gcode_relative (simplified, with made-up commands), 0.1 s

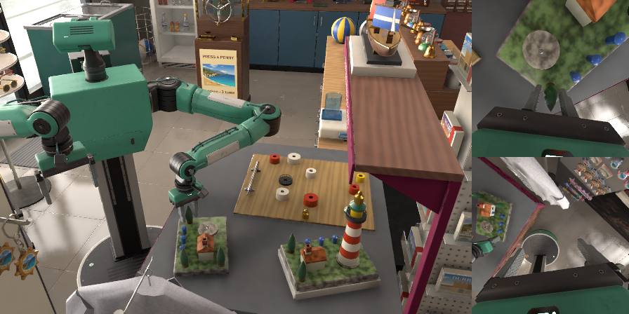R 565 -150 341, 0 1 -100, 19 -98 -1, 110. L 459 180 52, 1 0 -100, 20 -98 0, 37. Base. Camera 1501 -85 954, -78 33 -53, 41 91 -2

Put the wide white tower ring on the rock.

T2 G91 G1 X0.1 Y-0.2 Z17.1
